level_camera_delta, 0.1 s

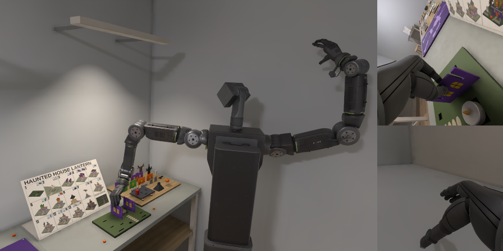R 620 -142 1183, -16 6 99, -45 -89 -2, 81, tips 13 -10 103, 18 89 104, 3 90 105, -11 90 102, -24 88 86. L -364 742 1193, 18 96 -23, 53 10 84, 0, tips 13 -34 104, 14 -47 105, 6 -37 56, -8 -34 50, -18 -34 45. Base. Camera 818, 1 21 98, 100 -6 0

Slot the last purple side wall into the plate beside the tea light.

R500500500i500500500m500500500r500500500l500500500 L500502500500500500500t501494498i501505498m500500501r500500500l500500500 B500500500
